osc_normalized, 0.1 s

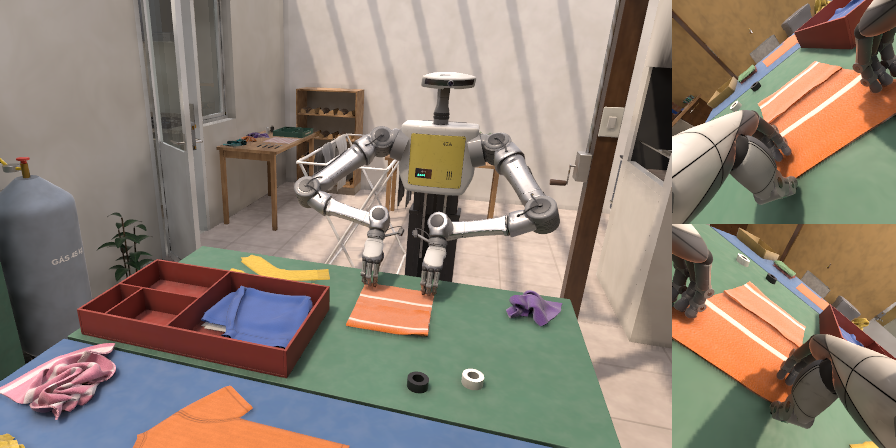R 552 -146 827, 5 0 -100, 100 0 5, 32, tips 15 26 134, 25 75 135, 6 75 135, -11 75 131. L 552 43 826, 5 0 -100, -100 1 -5, 32, tips 15 -27 134, 25 -75 135, 6 -75 135, -11 -75 131. Base. Camera 2061 149 1595, -90 -26 -34, -29 96 2

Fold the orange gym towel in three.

[-0.001, -0.003, -0.006, 0.000, 0.000, 0.000, 0.36, 0.000, 0.000, 0.000, 0.000, 0.000, 0.000, 0.000, 0.000, 0.000, 0.000, 0.000, 0.000, -0.001, -0.003, -0.006, 0.000, 0.000, 0.000, 0.38, 0.000, 0.000, 0.000, 0.000, 0.000, 0.000, 0.000, 0.000, 0.000, 0.000, 0.000, 0.000, 0.000, 0.000, 0.000]
